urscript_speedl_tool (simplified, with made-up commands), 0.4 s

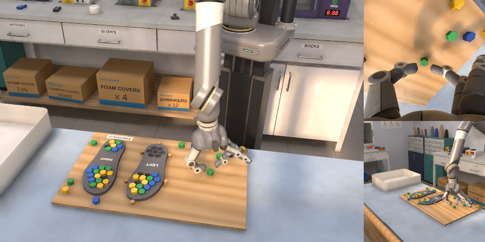R 105 814 927, 10 99 3, 95 -10 30, 28, tips 0 -27 158, 30 123 159, 0 24 160, -30 125 157. Base. Camera 862, 1 56 83, 100 -1 0

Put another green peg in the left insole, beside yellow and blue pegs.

speedl(in_tool([-0.001, 0.002, 0.002, 0.01, 0.01, -0.02]), a=5)
rq_move(208)
set_thumb([0.000, 0.000, 0.000])
set_index([0.000, 0.000, 0.000])
set_middle([0.000, 0.000, 0.000])
set_ring([0.000, 0.000, 0.000])
set_base([0.000, 0.000, 0.000])
